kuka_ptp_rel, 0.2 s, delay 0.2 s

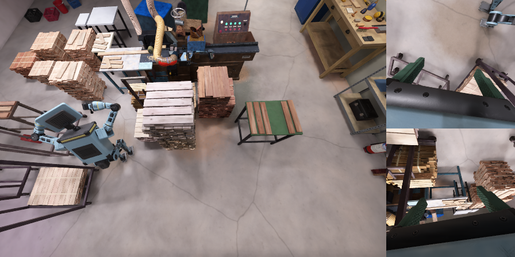R joints 155 49 -80 127 90 -97 76, 463 -195 347, 62 -1 -79, -1 100 -1, 110. L joints 135 65 -74 115 -73 112 -37, 431 333 247, 0 0 -100, -100 0 0, 110. Torso joints 318. Base. Camera -774 -1219 1797, 33 -7 -94, -30 -95 -4

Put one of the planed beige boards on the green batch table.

R: PTP_REL {A1 -0.08, A2 0.18, A3 -0.02, A4 -0.01, A5 -0.05, A6 0.08, A7 -0.16}
L: PTP_REL {A1 0.02, A2 -0.19, A3 -0.03, A4 -0.07, A5 -0.01, A6 0.03, A7 0.12}
SET_base({forward 46.4, left 35.8, turn_left 0.11})
